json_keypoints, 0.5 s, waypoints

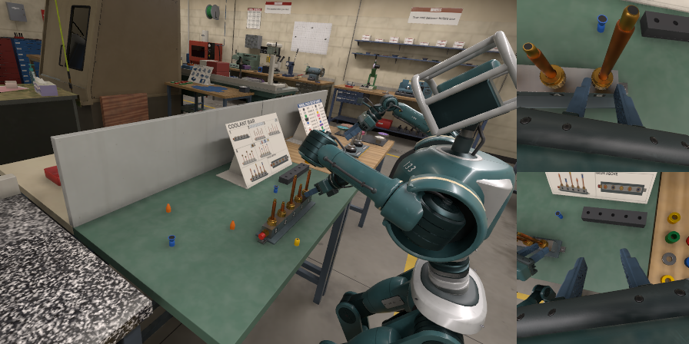R 400 -404 265, 58 21 -79, 35 -94 1, 50. L 431 -139 65, 69 -12 -71, -18 -98 0, 35. Base. Camera 116 833 586, 46 -78 -42, -83 -54 10
{"right": {"points": [330.2, -428.5, 359.6, 387.6, -370.9, 264.7, 412.2, -436.5, 265.6]}, "left": {"points": [347.4, -124.4, 150.1, 425.6, -166.5, 64.8, 435.5, -112.1, 65.0]}, "base": [0.0, 0.0, 0.000]}

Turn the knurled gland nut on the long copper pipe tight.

{"right": {"points": [330.7, -428.9, 359.0, 388.1, -371.5, 264.0, 412.2, -437.3, 264.6]}, "left": {"points": [371.4, -114.4, 150.6, 448.9, -156.2, 64.6, 458.8, -101.7, 64.7]}, "base": [0.5, 0.0, 0.000]}
